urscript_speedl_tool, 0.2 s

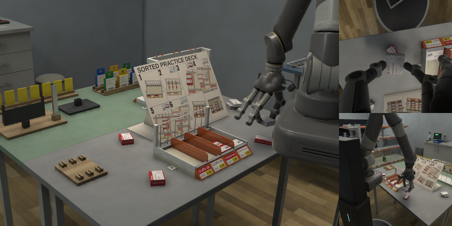R 379 574 1419, -5 100 -3, -84 -5 -53, 45, tips 0 -36 176, 30 112 166, 0 32 178, -30 114 166. Base. Camera 680, 1 37 93, 100 -3 0

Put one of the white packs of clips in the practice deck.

speedl(in_tool([0.003, 0.278, 0.017, -0.06, 0.11, -1.74]), a=5)
rq_move(205)
set_thumb([0.000, 0.000, 0.000])
set_index([0.000, 0.000, 0.000])
set_middle([0.000, 0.000, 0.000])
set_ring([0.000, 0.000, 0.000])
set_base([0.000, 0.000, 0.00])
